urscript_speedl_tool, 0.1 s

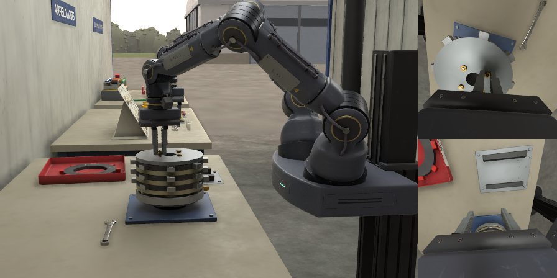R -140 248 1666, 0 100 0, 99 0 10, 62. L -139 285 1387, 0 100 0, -96 0 -27, 12. Base. Camera 1289, 0 18 98, 100 0 0

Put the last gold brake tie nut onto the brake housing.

speedl(in_tool([0.000, 0.000, 0.000, 0.00, 0.00, 0.00]), a=5) # right
rq_move(111) # right
speedl(in_tool([0.000, 0.000, 0.000, 0.00, 0.00, 2.12]), a=5) # left
rq_move(236) # left
set_base([0.000, 0.000, 0.00])
